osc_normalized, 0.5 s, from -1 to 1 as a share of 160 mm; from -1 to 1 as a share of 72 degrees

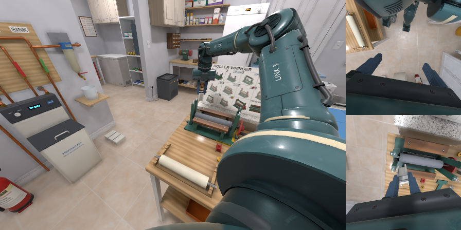R 474 -559 251, -1 -1 -100, -71 -71 1, 24. L 260 124 418, 0 0 -100, 0 100 0, 110. Base. Head -39 34. Camera 98 -55 511, 64 -51 -57, -62 -78 0

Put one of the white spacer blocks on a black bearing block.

[0.209, -0.027, -0.124, 0.000, 0.000, -0.282, 0.71, 0.000, 0.000, 0.000, 0.000, 0.000, 0.000, -1.00, 0.000, 0.000, 0.000, 0.000, 0.000]
